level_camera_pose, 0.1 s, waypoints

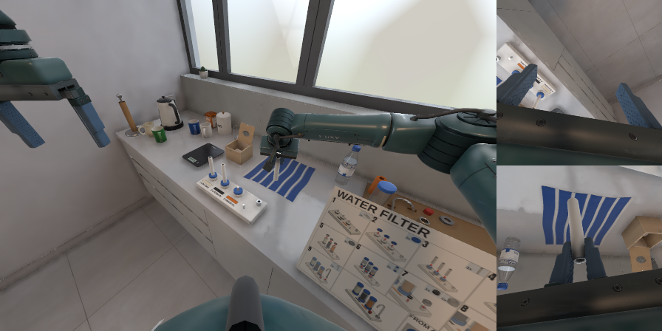R 106 351 476, 13 87 48, -97 1 24, 16. L -321 145 260, 0 100 0, -100 0 -1, 110. Base. Camera 606, 0 62 79, 100 0 0
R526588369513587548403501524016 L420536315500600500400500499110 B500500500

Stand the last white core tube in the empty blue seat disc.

R507591375500587550400500501008
